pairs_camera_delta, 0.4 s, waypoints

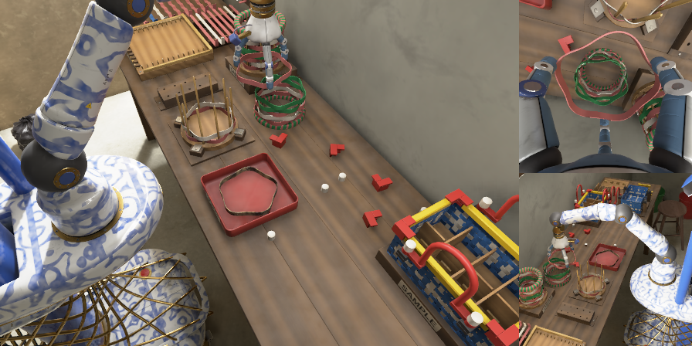R 11 -289 975, 2 63 77, -19 -76 63, 138, tips 0 -80 147, 67 37 147, -66 36 147. Base. Camera 757, -1 -63 -77

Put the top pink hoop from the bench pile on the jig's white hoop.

position x=-77 y=+24 z=-19 rotation rx=+0.3 ry=+16.2 rz=+20.5 grip=-15 thumb thumb_x=+0 thumb_y=+17 thumb_z=+4 index index_x=-30 index_y=-14 index_z=+4 middle middle_x=+29 middle_y=-13 middle_z=+4 | base forward=+0 left=+0 turn_left=+0.0
